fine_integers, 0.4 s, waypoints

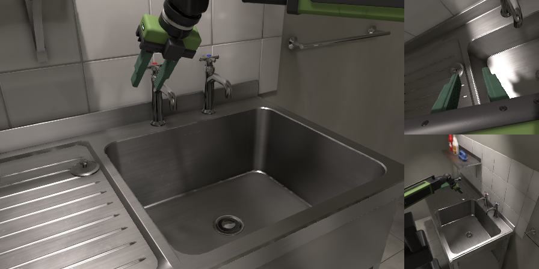R 330 -662 1117, 22 -52 -83, -96 4 -28, 40. Camera 599 25 1349, -45 -77 -44, -86 51 0
33032,-66180,111744,18793,-21263,8224,4048

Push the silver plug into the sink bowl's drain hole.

33044,-66164,100988,18789,-21269,8254,4048
